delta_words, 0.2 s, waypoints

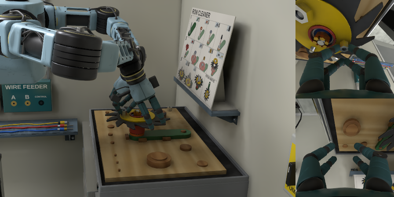R 34 385 1025, 42 91 8, -19 0 98, 42, tips 19 -29 131, 19 29 131, -19 28 131, -19 -29 131. L -79 430 1259, -18 93 33, -88 0 -47, 13, tips 19 13 131, 19 -17 130, -19 -6 128, -19 5 128. Base. Camera 563, 1 30 95, 100 -4 0

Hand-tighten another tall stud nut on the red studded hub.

R right 1 close 1t500501500i500500500m500500500r500500500 L right 10 away 2 cw 32 close 13t500487495i500517493m500510495r500490494 B500500500
